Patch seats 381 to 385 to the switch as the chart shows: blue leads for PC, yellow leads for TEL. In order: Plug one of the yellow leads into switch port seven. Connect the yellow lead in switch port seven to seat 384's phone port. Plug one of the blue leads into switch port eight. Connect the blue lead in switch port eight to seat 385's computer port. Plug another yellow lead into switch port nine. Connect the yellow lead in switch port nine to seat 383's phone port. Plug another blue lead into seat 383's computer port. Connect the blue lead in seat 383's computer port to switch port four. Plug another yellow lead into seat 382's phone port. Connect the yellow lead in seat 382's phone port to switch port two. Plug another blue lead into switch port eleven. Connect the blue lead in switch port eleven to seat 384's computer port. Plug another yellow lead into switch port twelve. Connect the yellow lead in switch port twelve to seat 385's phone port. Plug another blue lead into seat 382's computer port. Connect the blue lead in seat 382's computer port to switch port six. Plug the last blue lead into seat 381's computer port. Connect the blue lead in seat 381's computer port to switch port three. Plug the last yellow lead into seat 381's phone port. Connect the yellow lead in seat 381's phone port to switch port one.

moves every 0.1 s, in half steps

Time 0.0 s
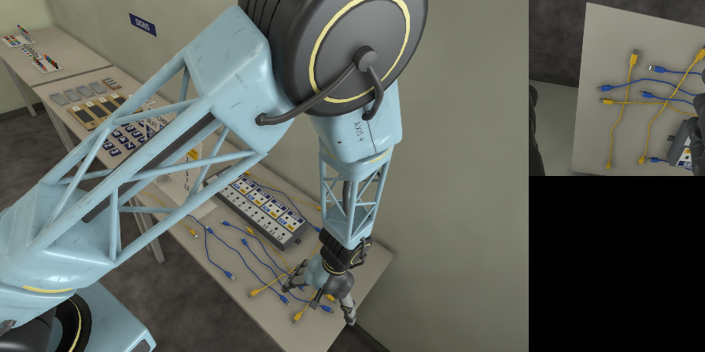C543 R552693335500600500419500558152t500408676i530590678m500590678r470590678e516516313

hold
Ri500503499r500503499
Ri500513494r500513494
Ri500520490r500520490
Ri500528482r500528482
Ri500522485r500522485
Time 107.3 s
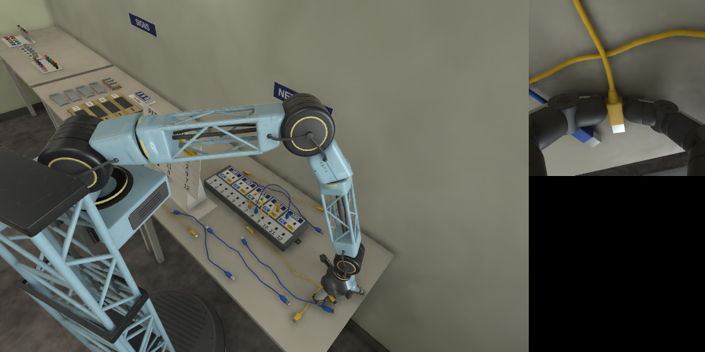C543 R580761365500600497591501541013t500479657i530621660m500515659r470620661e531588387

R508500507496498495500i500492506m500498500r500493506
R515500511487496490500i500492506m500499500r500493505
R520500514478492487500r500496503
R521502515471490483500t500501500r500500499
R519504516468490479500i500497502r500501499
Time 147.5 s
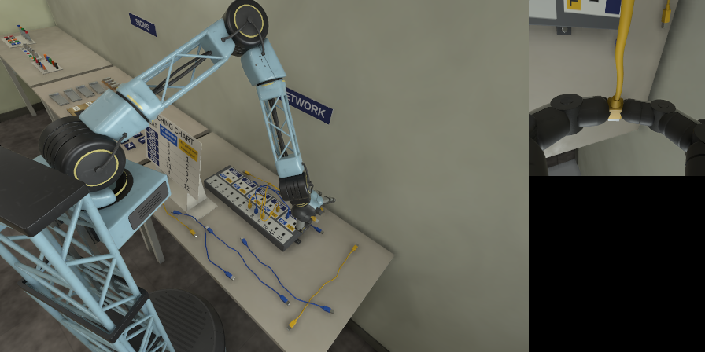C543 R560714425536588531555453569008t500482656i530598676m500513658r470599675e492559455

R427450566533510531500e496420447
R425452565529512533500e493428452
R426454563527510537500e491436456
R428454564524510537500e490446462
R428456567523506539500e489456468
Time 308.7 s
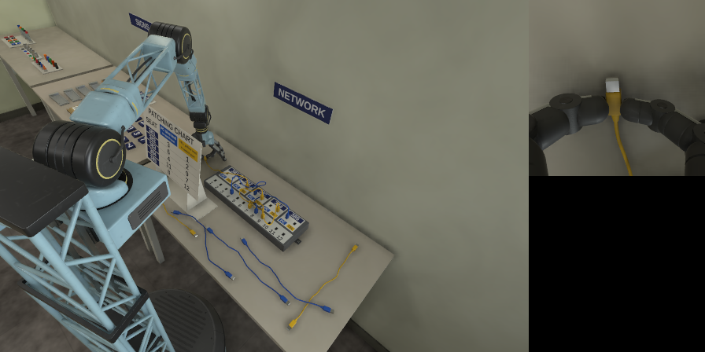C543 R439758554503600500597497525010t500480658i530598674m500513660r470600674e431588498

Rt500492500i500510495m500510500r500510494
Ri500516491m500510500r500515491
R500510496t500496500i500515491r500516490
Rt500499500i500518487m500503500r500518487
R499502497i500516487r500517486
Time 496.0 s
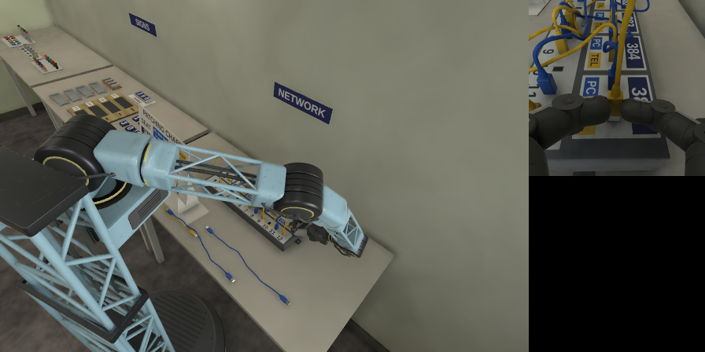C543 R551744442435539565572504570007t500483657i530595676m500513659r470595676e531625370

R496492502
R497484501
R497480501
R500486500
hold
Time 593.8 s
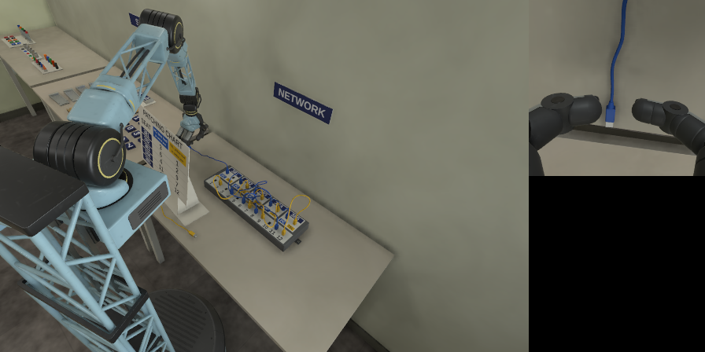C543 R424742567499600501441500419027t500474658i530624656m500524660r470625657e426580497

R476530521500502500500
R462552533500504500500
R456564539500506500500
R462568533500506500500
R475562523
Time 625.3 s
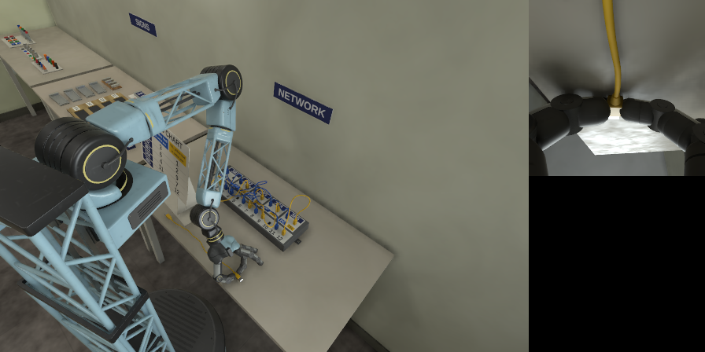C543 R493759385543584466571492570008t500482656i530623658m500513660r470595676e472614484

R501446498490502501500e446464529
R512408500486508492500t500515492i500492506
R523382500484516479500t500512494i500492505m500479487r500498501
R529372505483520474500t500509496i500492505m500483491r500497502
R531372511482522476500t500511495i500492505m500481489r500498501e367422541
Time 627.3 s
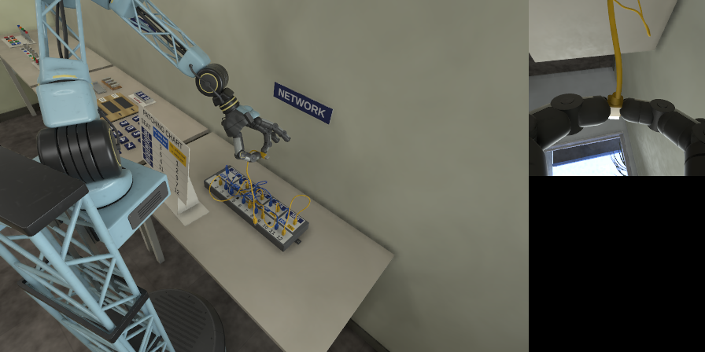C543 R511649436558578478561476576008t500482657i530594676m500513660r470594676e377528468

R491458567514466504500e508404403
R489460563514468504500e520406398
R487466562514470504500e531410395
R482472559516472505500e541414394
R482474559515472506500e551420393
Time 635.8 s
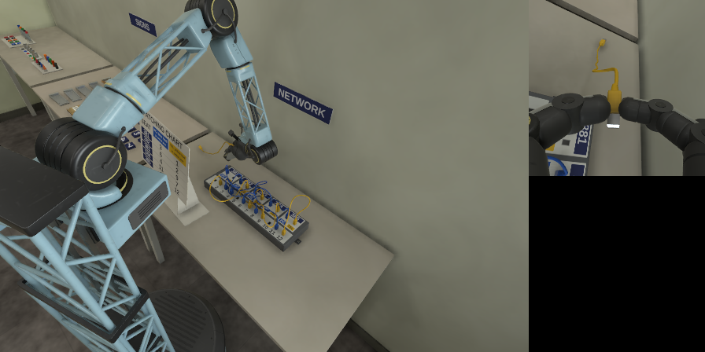C543 R480698510456549575559452565007t500482659i530595676m500512661r470595676e468556473

R468444551507514456500r500499501e403414504
R463478571494518462500e383434518
R456510583485522470500
R452528586480526479500
R444540583476530486500
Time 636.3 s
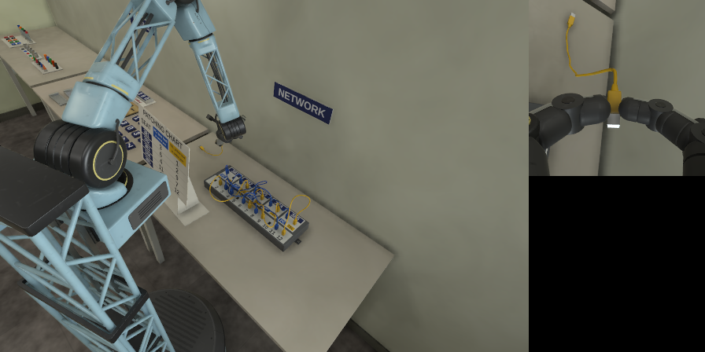C543 R471693528486563577551438560007t500482659i530595676m500512661r470595676e440541477

R438552578474534489500
R437568568471532490500
R439582553466530492500
R448592537463526492500
R457600521460522493500e406564538
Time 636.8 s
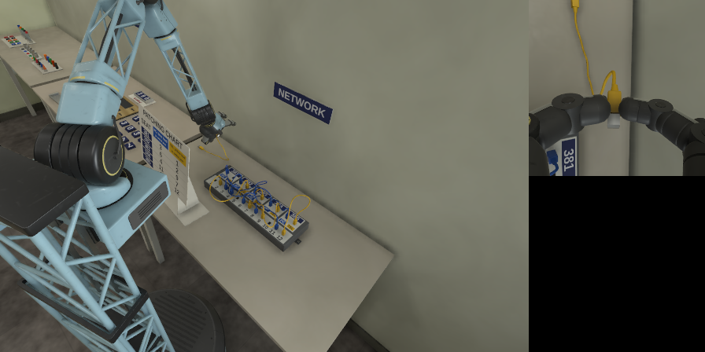C543 R456712543509581557562450560007t500482659i530595676m500512661r470594676e412547486

R474606508456518493500e434574538
R490606501455512494500e500568532
R507588495461508496500
R521566492470504496500
R522552490474502497500
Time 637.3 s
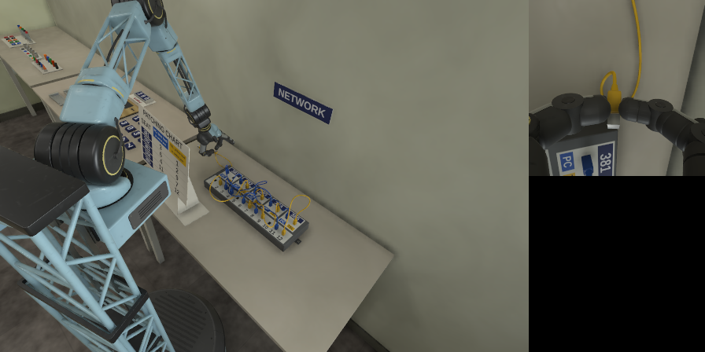C543 R455736542518595524567470568007t500482659i530595676m500512661r470594676e416562493

R519548491474502497500
R525546489473502498500t500505497m500492495e632544492
R530544488474502501500t500504498i500502500m500494496r500502499e628550487
R536544486472502500500i500506497r500506497
R536552482468504500500i500509496m500494497r500509495
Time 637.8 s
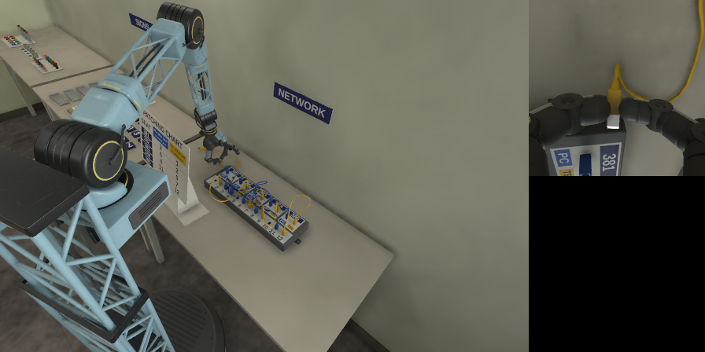C543 R462748538520598500567486573007t500482659i530597675m500512661r470596676e445575491

R535554483469504501500t500503498i500509495r500510495
R523544488483502502500i500507496r500508496
R507526495495502501500i500505497r500506497
R497510498t500504498i500504498m500495498r500504498
Ri500502499
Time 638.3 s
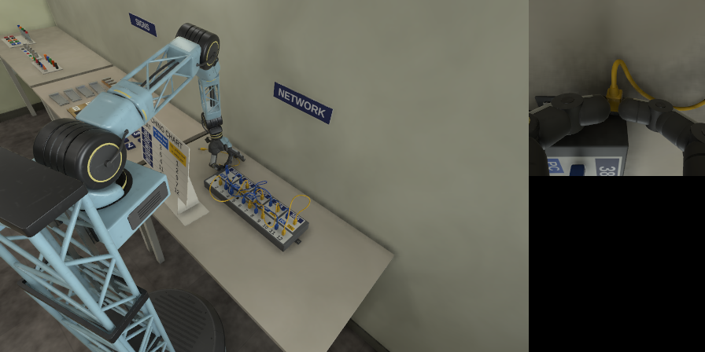C543 R466757535519597486569496572007t500482659i530608669m500512661r470608670e454588491

Rt500505497i500499501m500494497r500499500
Ri500495503m500493496r500497501
Rt500506497i500493504m500492496r500496502
Rt500504498i500496502m500495497r500501500
Rt500499498i500505497m500502498r500509495
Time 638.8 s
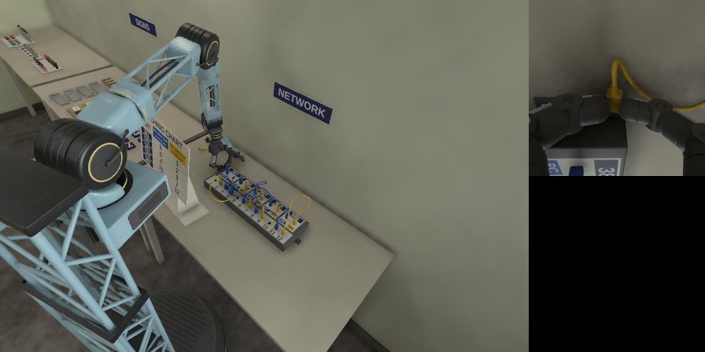C543 R467757536519597487569496572007t500482659i530608669m500512661r470606671e454587491

R498504499t500493500i500513491m500510499r500517488
Rt500492501i500514490m500512500
Rt500493500i500513489m500511501r500510492
Ri500506494r500505495
Ri500503497m500502500
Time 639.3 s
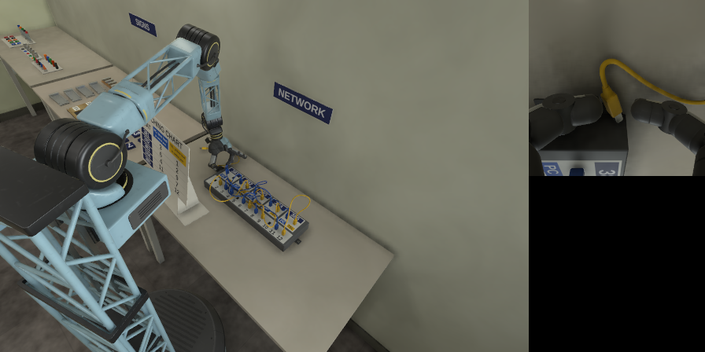C543 R466758535519597486569497572026t500474658i530624657m500524660r470623658e455588491

hold
hold
hold
Ri500499501
hold
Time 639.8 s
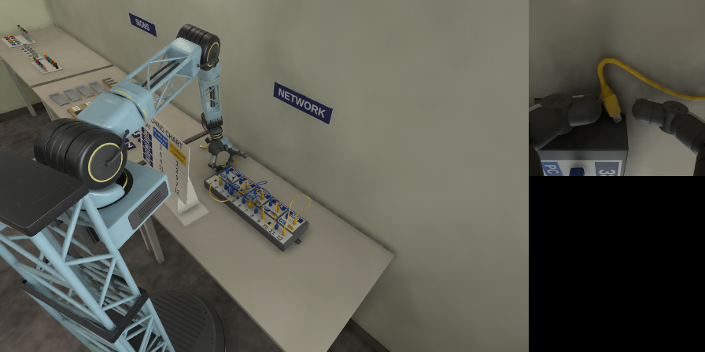C543 R466758535519597486569497572027t500474658i530625656m500524660r470624657e455588491

R503500499
hold
hold
hold
hold
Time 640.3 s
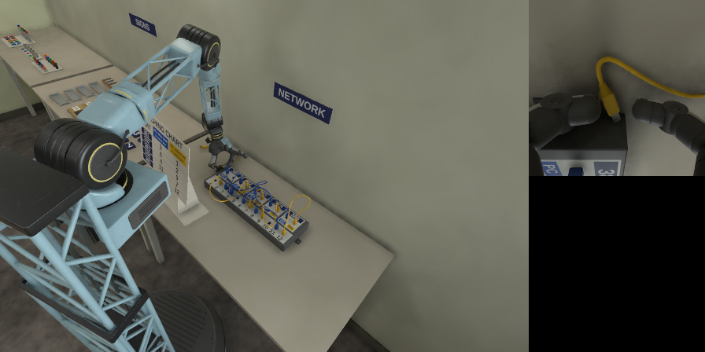C543 R467758535519597486569497572028t500473658i530624657m500524660r470624657e455588491

R500486500502498504500
R500472500507498508500e523468484
R501466498512500516500e550462469
R497472498515500522500e568466459
R500480500513500521500
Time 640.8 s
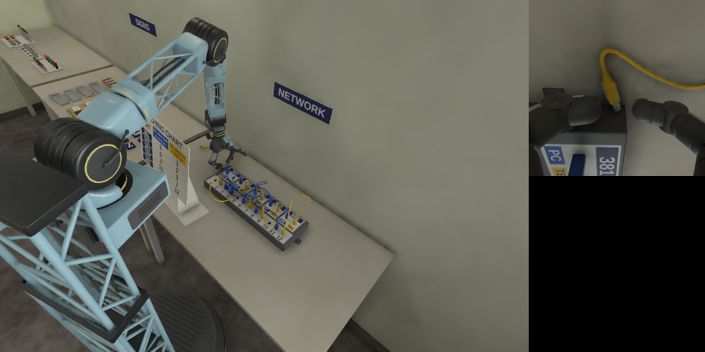C543 R466752535509599493569499572028t500473658i530624657m500524660r470624657e463581485

R500486500512500516500
R500494500507500508500
hold
hold
R501500498
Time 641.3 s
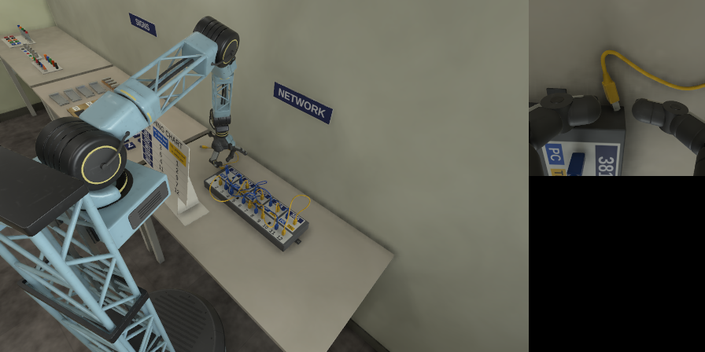C543 R466750536502600498569500573028t500473658i530624657m500524660r470624657e470580481

hold
hold
Rt500498503m500503503
Rt500485513m500516513
Rt500462521m500540520
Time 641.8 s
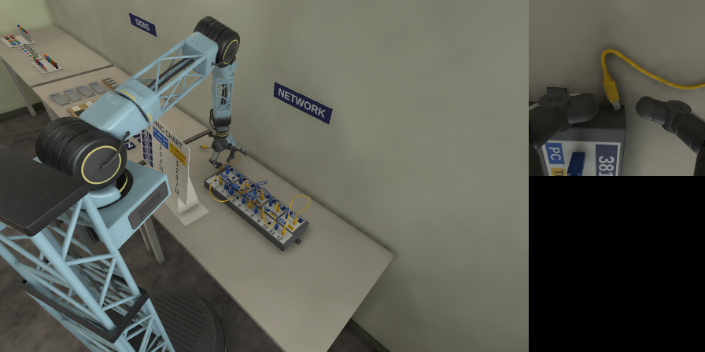C543 R466750536502600498569500572044t500466665i530624657m500533669r470624657e471580481

Rt500446517m500551516
R499500502t500451507m500545506
Rt500470499m500529498
Rt500482496m500516497
hold
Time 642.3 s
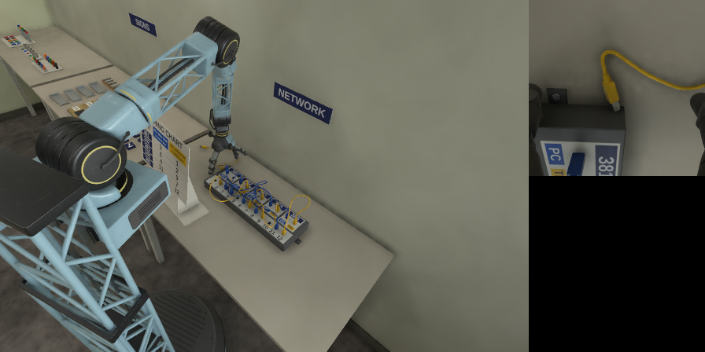C543 R466750536502600498569500572152t500410677i530624657m500589679r470624657e471580481

hold
Rt500502499m500496500
Rt500507500m500492500
Rt500509500m500489500
R501500498t500510499m500489499
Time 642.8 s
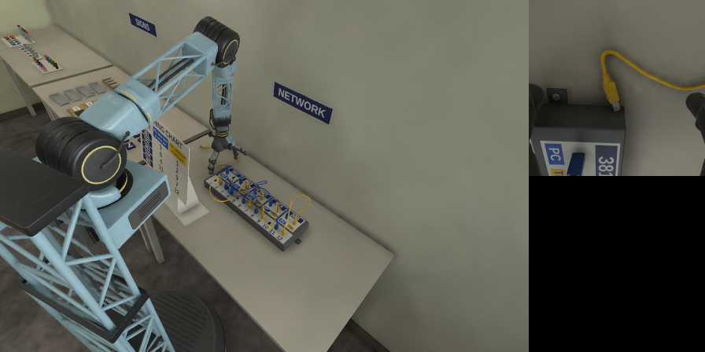C543 R466750536502600498569500572142t500416676i530624657m500581679r470624657e471580481

Rt500510499m500489499
Rt500508500m500490500
Rt500507500m500490500
Rt500506500m500489500
Rt500507499m500488500
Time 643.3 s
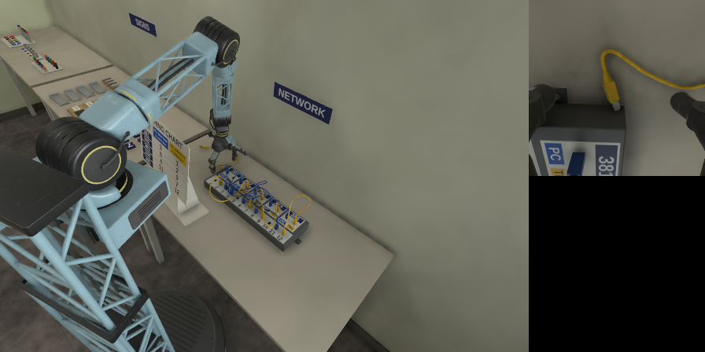C543 R466750536502600498569500572114t500427676i530624657m500564678r470624657e471580481

Rt500508499m500488500
Rt500508499m500488500
Rt500508500m500489500
Rt500509500m500489500
Rt500509500m500488500
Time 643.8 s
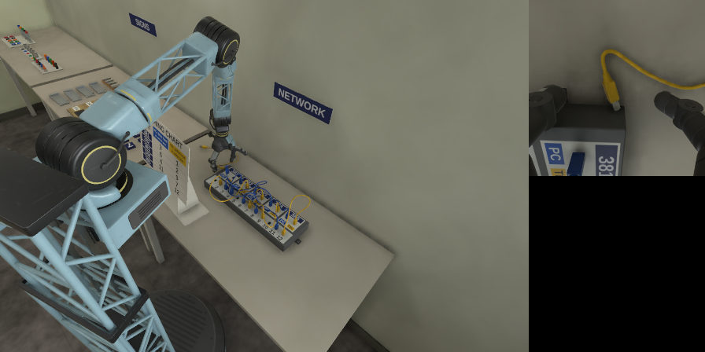C543 R466750536502600498569500572086t500438676i530624657m500547678r470624657e471580481

Rt500510500m500488500
Rt500510500m500488500
Rt500510500m500488500
Rt500510500m500488500
Rt500511500m500489500
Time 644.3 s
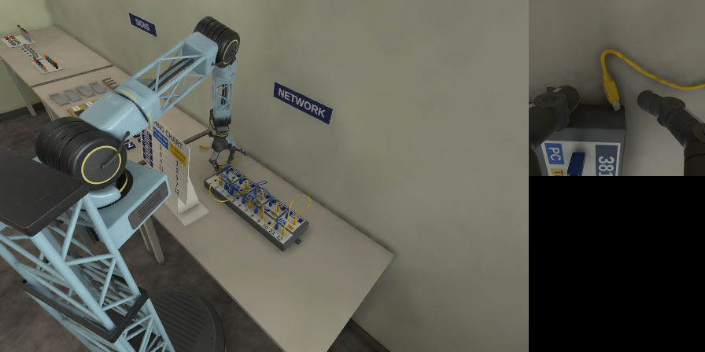C543 R466750536502600498569500572055t500452676i530624657m500529678r470624657e471580481

Rt500511500m500495500
Rt500512500m500496500
Rt500512500
Rt500512500
Rt500504500
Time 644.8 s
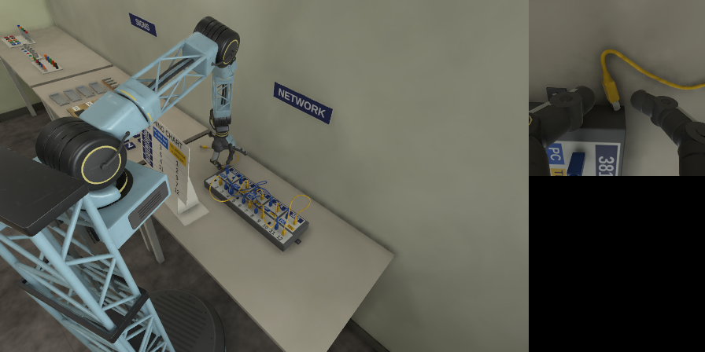C543 R466750536502600498569500572033t500468676i530624657m500524678r470624657e471580481

Rt500502499i500498502m500494498r500498502
Rt500501500i500501500m500500501r500501500
Rt500505500m500501500
Rt500504501
Rt500504500
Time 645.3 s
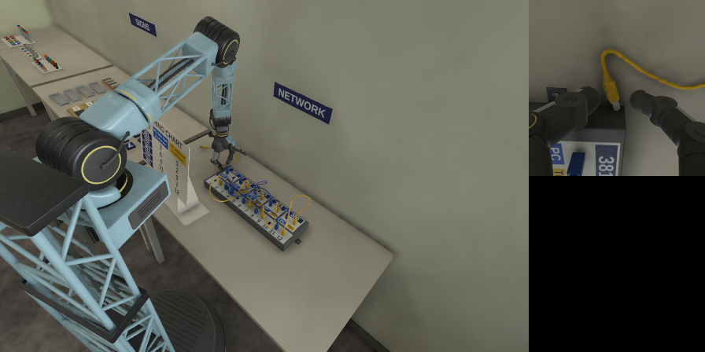C543 R466750536502600498569500572029t500471676i530624657m500524678r470625656e471580481

Rt500501499i500499500m500497499r500499501
Rt500503499i500497502m500492498r500496503
Rt500501500i500501499m500499500r500499500
Rt500503499i500503497m500497499r500499501
Rt500500501i500508493m500505502r500503498
